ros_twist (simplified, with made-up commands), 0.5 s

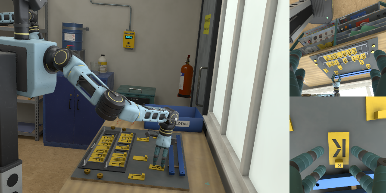R 284 -601 53, -3 10 -99, 97 25 0, 42, tips 19 -29 131, 19 29 131, -19 28 131, -19 -29 131. L 302 139 445, -1 -34 -94, 100 0 -1, 112, tips 19 66 131, 19 -66 131, -19 -66 131, -19 66 131. Base. Camera -900 -1044 652, 88 41 -23, 43 -90 7

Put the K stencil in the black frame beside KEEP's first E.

right_twist: {linear: {x: 0.002, y: 0.001, z: -0.023}, angular: {x: 0.00, y: 0.00, z: 0.00}}
right_gripper: {position: 0.032}
right_thumb: {thumb_x: 0.000, thumb_y: 0.010, thumb_z: 0.000}
right_index: {index_x: 0.000, index_y: -0.011, index_z: 0.000}
right_middle: {middle_x: 0.000, middle_y: -0.008, middle_z: 0.002}
right_ring: {ring_x: 0.000, ring_y: 0.012, ring_z: 0.000}
left_twist: {linear: {x: 0.000, y: 0.000, z: 0.000}, angular: {x: 0.00, y: 0.00, z: 0.00}}
left_gripper: {position: 0.112}
left_thumb: {thumb_x: 0.000, thumb_y: 0.000, thumb_z: 0.000}
left_index: {index_x: 0.000, index_y: 0.000, index_z: 0.000}
left_middle: {middle_x: 0.000, middle_y: 0.000, middle_z: 0.000}
left_ring: {ring_x: 0.000, ring_y: 0.000, ring_z: 0.000}
cmd_vel: {linear: {x: 0.000, y: 0.000}, angular: {z: 0.000}}
